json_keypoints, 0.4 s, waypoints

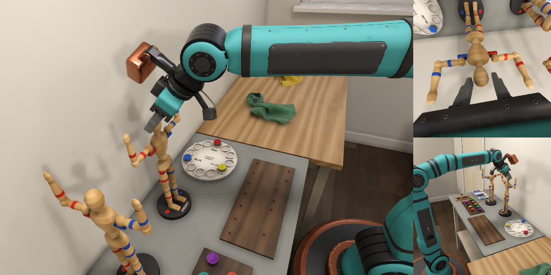R 690 202 339, 62 15 -77, -23 97 0, 42. Camera 324 562 679, 41 -66 -63, -88 -48 -7
{"arm": {"points": [615.6, 184.1, 431.0, 697.2, 171.3, 338.6, 683.1, 231.7, 338.6]}}

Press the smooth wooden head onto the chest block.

{"arm": {"points": [560.1, 171.3, 505.5, 646.1, 140.1, 413.2, 623.3, 237.5, 413.2]}}
